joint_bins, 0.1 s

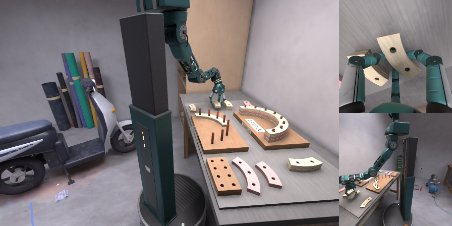R joints -9 34 57 -39 -103 -77, 546 3 58, 0 0 -100, 16 99 0, 52, tips 0 -34 152, 33 19 152, -26 15 151. Torso joints 765. Base. Camera -557 -661 573, 59 68 -43, 74 -67 -5

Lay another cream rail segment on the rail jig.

132 121 158 124 118 115 64 129 131 127 123 124 126 132 126 127 128 128 128 128
